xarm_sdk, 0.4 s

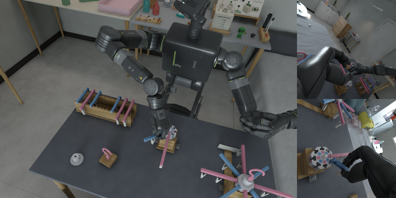R 543 12 140, 16 -11 -98, 61 79 1, 7, tips 15 35 124, 23 56 126, 7 56 125, -10 43 56, -22 42 51. L 465 304 331, -9 -98 -19, -100 10 -1, 23, tips 15 -28 124, 23 -66 125, 6 -66 125, -10 -40 66, -21 -39 59. Base. Camera 1001 114 861, -64 -23 -73, -39 92 6
right.set_servo_cartesian([542.9, 11.7, 140.4, 179.5, 11.1, 142.5])
right.set_gripper_position(58)
right.move_thumb(15.0, 34.7, 123.9)
right.move_index(23.0, 56.0, 125.5)
right.move_middle(6.6, 56.5, 125.4)
right.move_ring(-9.7, 43.4, 55.6)
right.move_little(-21.9, 41.8, 50.8)
left.set_servo_cartesian([464.8, 303.8, 330.6, -176.8, -79.3, -98.7])
left.set_gripper_position(204)
left.move_thumb(14.9, -28.0, 124.4)
left.move_index(23.5, -66.2, 125.5)
left.move_middle(6.3, -65.9, 125.3)
left.move_ring(-10.2, -40.2, 66.1)
left.move_little(-21.0, -39.0, 59.3)
base.move(0.0, 0.0, 0.0)

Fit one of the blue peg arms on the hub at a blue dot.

right.set_servo_cartesian([542.0, 11.8, 132.6, 179.6, 11.0, 142.5])
right.set_gripper_position(0)
right.move_thumb(17.2, 54.1, 116.6)
right.move_index(20.9, 44.1, 120.7)
right.move_middle(5.8, 47.4, 121.2)
right.move_ring(-9.8, 43.6, 55.4)
right.move_little(-21.6, 41.8, 50.7)
left.set_servo_cartesian([464.6, 303.7, 330.7, -176.6, -79.2, -98.8])
left.set_gripper_position(205)
left.move_thumb(15.0, -27.8, 124.5)
left.move_index(23.5, -66.1, 125.1)
left.move_middle(6.2, -65.6, 125.4)
left.move_ring(-10.4, -40.3, 66.0)
left.move_little(-20.7, -39.0, 59.1)
base.move(0.1, -0.2, 0.0)
